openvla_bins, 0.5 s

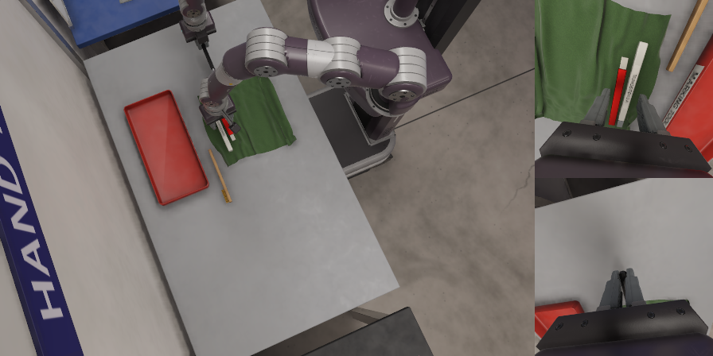R -203 -422 1522, 0 22 98, 92 -37 8, 12. L -142 -177 1494, 1 22 98, -89 45 -9, 48. Base. Camera 1462, -1 -22 -98

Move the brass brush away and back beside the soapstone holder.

128 128 128 128 128 128 19 127 129 144 128 130 134 131 128 128 128
